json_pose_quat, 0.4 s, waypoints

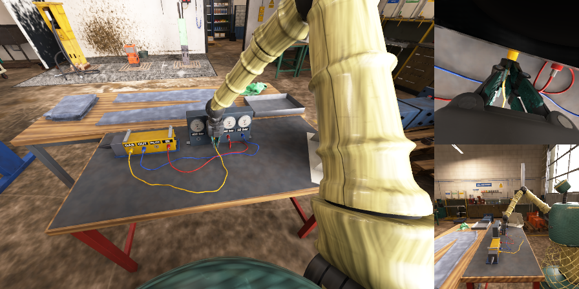R 760 -243 59, 14 -3 -99, -18 -98 0, 7. Base. Head -20 41. Camera 130 -29 617, 71 -26 -65, -34 -94 0
{"arm": {"position": [0.760, -0.243, 0.059], "rotation": [0.008, 0.993, -0.091, 0.073], "gripper": 0.007}, "base": [0.000, 0.000, 0.000], "head": [-0.346, 0.708]}

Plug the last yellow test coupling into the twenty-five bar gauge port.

{"arm": {"position": [0.773, -0.244, 0.063], "rotation": [0.008, 0.992, -0.091, 0.083], "gripper": 0.000}}
